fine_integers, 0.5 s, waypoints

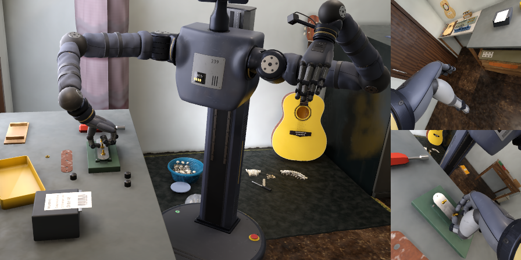R 467 -205 38, 0 1 -100, -85 53 0, 6, tips 18 31 106, 18 62 108, 6 43 74, -10 40 66, -21 39 60. L 374 410 346, 0 0 -100, -100 0 0, 96, tips 15 12 123, 21 -106 124, 4 -106 125, -13 -107 122, -28 -104 102. Camera 1607 669 740, -83 -39 -40, -45 89 6
46719,-20455,3791,-15177,27485,105,621,1757,3149,10606,1783,6227,10812,650,4314,7373,-960,4014,6560,-2142,3940,5967,37436,41036,34599,22215,-22207,-11,9600,1502,1198,12309,2111,-10566,12424,401,-10620,12530,-1255,-10691,12154,-2816,-10437,10223

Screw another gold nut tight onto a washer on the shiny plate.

46590,-20659,3639,-27248,15528,-65,662,1744,3133,10609,1846,6249,10807,647,4324,7394,-964,4009,6524,-2164,3912,5888,37425,41016,34569,22204,-22212,-4,9600,1502,1198,12309,2111,-10566,12424,401,-10619,12530,-1256,-10690,12154,-2816,-10436,10222
